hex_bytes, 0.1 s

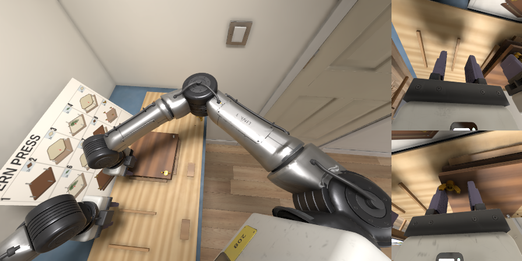R -263 522 123, 0 100 0, 8 0 100, 44. L -278 492 -35, 0 100 0, 8 0 100, 40. Base. Camera 605, 0 88 48, 100 0 0

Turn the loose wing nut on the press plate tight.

8B780F801800800800879800800800800800800930800800800
